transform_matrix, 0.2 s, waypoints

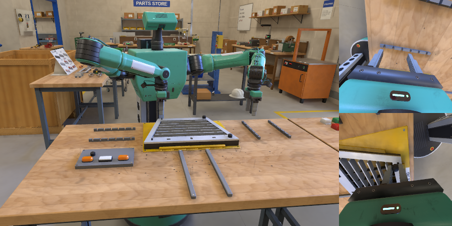R 330 -69 84, 0 -1 -100, -97 25 -1, 19. L 490 390 88, 0 0 -100, 97 -26 0, 70. Base. Camera 1454 -451 509, -88 34 -34, 35 94 1
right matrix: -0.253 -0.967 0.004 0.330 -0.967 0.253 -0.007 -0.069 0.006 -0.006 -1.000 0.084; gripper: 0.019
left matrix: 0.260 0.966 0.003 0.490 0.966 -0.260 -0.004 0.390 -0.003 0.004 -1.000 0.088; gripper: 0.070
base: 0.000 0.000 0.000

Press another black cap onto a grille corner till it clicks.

right matrix: -0.254 -0.967 0.003 0.324 -0.967 0.254 0.000 -0.061 0.000 -0.003 -1.000 0.072; gripper: 0.008
